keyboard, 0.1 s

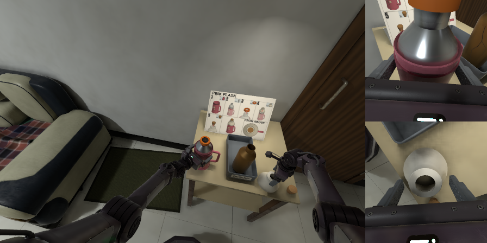R 491 816 332, 0 100 0, 55 0 84, 88. L 113 765 457, 68 31 66, 70 0 -72, 105. Base. Camera 904, 0 74 67, 100 0 0

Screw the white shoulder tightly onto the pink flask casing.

R> d1 f6 w1 x36 L> x11
